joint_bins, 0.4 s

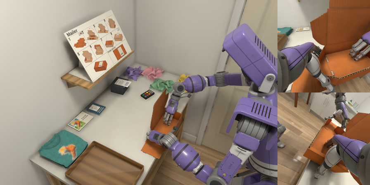R joints 75 31 -68 80 84 -63 -55, 490 -58 801, 1 -7 -100, -3 100 -7, 96, tips 15 -13 123, 21 106 124, 4 107 125, -13 107 122. L joints 24 22 -5 108 40 -62 23, 481 152 819, 3 -52 -85, -100 -6 0, 96, tips 15 27 114, 20 -107 123, 4 -103 126, -13 -103 122. Torso joints 451. Base. Camera 142 932 1875, 41 -65 -64, -85 -53 1

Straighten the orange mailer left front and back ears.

128 128 128 128 128 128 128 255 128 128 128 128 128 128 128 128 128 128 128 128 127 130 131 125 135 131 124 255 129 128 128 128 128 128 128 128 128 128 128 128 128 128 128 128
